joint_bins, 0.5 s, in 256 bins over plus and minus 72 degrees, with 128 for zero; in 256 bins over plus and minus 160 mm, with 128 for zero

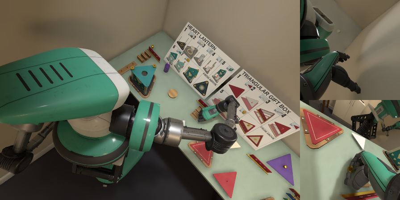R joints 100 90 -122 71 121 -93 -148, 266 -572 -3, -1 -2 -100, -53 85 -1, 9, tips 18 29 107, 18 62 108, 6 44 74, -10 41 66, -22 39 60. L joints -54 14 1 133 20 87 -73, 223 305 240, 53 65 54, 3 62 -78, 96, tips 15 12 123, 21 -106 124, 4 -106 125, -13 -107 122, -28 -104 102. Torso joints 237. Base. Camera -99 -195 945, 40 0 -92, 22 -97 10

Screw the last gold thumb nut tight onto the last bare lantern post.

129 129 129 130 127 127 129 0 128 130 126 129 124 126 128 128 124 128 128 124 128 128 124 128 128 128 128 128 128 128 255 128 128 128 128 128 128 128 128 128 128 128 128 128 128 128 128 128 128 128
